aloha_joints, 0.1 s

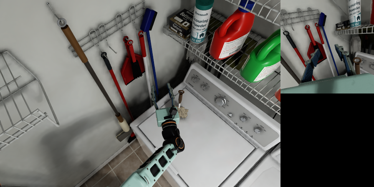R joints 5 17 13 112 -68 -56 -135, 603 289 421, 52 85 -5, 85 -53 -2, 63. Torso joints 446. Camera 317 -57 1177, 22 45 -86, 77 -62 -13
[0.083, 0.289, 0.233, 1.955, -1.178, -0.972, -2.349, 0.46, 0.446]

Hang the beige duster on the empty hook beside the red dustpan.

[0.125, 0.309, 0.195, 2.030, -1.136, -1.013, -2.442, 0.46, 0.446]
